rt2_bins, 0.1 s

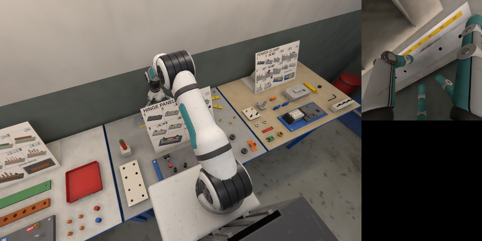R 695 22 97, -1 0 -100, 100 2 -1, 68, tips 0 -42 146, 112 -36 130, 24 34 147, -25 34 147, -113 -37 129. Base. Head -23 55. Camera 10 158 918, 52 -23 -82, -40 -92 0

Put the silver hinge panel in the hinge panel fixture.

0 129 129 123 128 128 128 145 128 128 128 128 128 128 128 128 128 128 128 128 128 128 128 128 128 128 128 128
